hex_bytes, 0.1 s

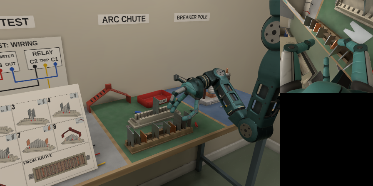R 148 389 751, -62 71 -34, 62 71 34, 72, tips 0 -45 153, 38 22 152, -38 22 152. Base. Camera 1361, 0 38 93, 100 1 0

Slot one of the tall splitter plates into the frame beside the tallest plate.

801805806800800800834800800800800800800800800800800800800
